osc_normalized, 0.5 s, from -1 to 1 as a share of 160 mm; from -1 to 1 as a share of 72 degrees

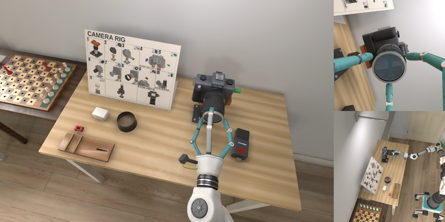R 741 -393 207, 100 2 -1, 3 -69 72, 77, tips 0 -45 199, 39 23 199, -39 22 199. Base. Camera 392 -295 767, 52 9 -85, 21 -98 2

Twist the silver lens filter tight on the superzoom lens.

[-0.007, -0.003, -0.005, -0.580, -0.014, -0.003, 0.13, 0.000, 0.000, 0.000, 0.000, 0.000, 0.000, 0.000, 0.000, 0.000, 0.000, 0.000, 0.000]
